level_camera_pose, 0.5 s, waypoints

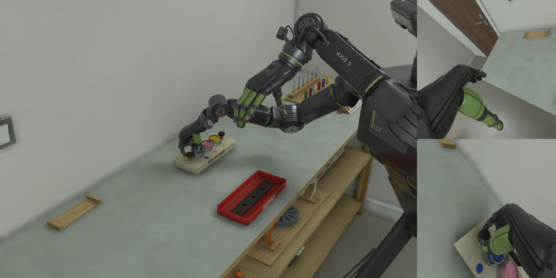R -68 815 1460, 0 100 1, -99 0 16, 11, tips 15 30 124, 16 66 126, 7 45 63, -10 42 56, -22 42 51. L 125 434 958, 0 100 0, 95 0 33, 96, tips 15 12 123, 21 -106 124, 4 -106 125, -13 -107 122, -28 -104 102. Base. Camera 885, 0 46 89, 100 0 0
R483704615500600501401500516011t500500500i500500500m500500500r500500500l500500500 L531608490500600500595500533096t500500500i500500500m500500500r500500500l500500500 B500500500

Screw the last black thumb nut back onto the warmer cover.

R483704615500600501401500517017t501495500i499504500m500499506r500498504l500498504 L531608489500600500595500533096
